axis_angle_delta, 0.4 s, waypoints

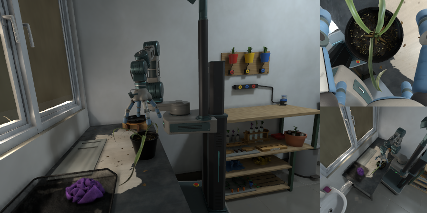R 279 243 217, 0 0 -100, 40 -92 0, 160, tips 0 -96 157, 95 0 156, 0 96 157, -95 0 157. Base. Camera 161 1067 424, 3 -98 -18, -100 -2 -5

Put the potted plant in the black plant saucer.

position: 0.1 -0.2 -11.1; rotation: 0.62 -0.67 0.40 0.4; thumb: 0.0 0.2 0.1; index: -0.2 0.0 0.1; middle: 0.0 -0.2 0.1; ring: 0.2 0.0 0.1
base: 0.0 0.0 0.0
